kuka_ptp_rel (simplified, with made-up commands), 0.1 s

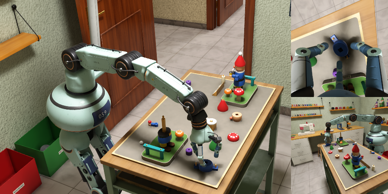R joints 13 69 32 3 63 126, 724 -161 65, 17 -2 -99, -75 -65 -12, 65, tips 0 -41 146, 36 20 146, -35 20 146. Torso joints 306. Base. Camera 1229 -1314 1126, -47 71 -52, 86 51 -9

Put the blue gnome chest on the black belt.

PTP_REL {A1 -0.01, A2 0.49, A3 0.04, A4 0.01, A5 -0.54, A6 -0.02}
GRIP(65.6)
